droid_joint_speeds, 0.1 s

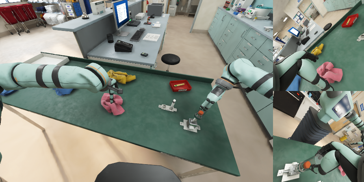R joints 56 71 -52 86 160 -118 -61, 417 -320 217, 0 0 -100, -61 79 0, 26, tips 13 19 104, 17 58 105, 3 59 105. L joints 81 64 -72 131 85 -99 118, 430 143 266, 0 0 -100, -100 0 0, 81, tips 13 10 103, 18 -89 104, 3 -89 105. Torso joints 329. Base. Camera 100 5 640, 69 5 -72, 7 -100 0

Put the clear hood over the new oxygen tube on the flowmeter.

[-0.05, -0.29, -0.11, -0.23, -0.10, -0.34, -0.40, 0.86, 0.000, 0.000, 0.000, 0.000, 0.000, 0.000, 0.000, 0.000, 0.000, 0.00, 0.00, 0.00, 0.00, 0.00, 0.00, 0.00, 0.00, 0.000, 0.000, 0.000, 0.000, 0.000, 0.000, 0.000, 0.000, 0.000, 0.000, 0.000, 0.000, 0.00]
